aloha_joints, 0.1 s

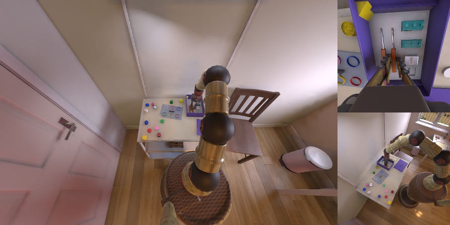R joints 32 36 33 75 3 37 -9, 578 -330 40, 1 2 -100, -42 -91 -3, 18. Torso joints 230. Base. Camera 45 159 951, 52 -22 -83, -38 -92 0
[0.554, 0.625, 0.568, 1.306, 0.045, 0.642, -0.159, 0.13, 0.230, 0.000, 0.000, 0.000]

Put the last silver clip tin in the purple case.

[0.553, 0.611, 0.565, 1.312, 0.044, 0.651, -0.158, 0.13, 0.230, 0.000, 0.000, 0.000]
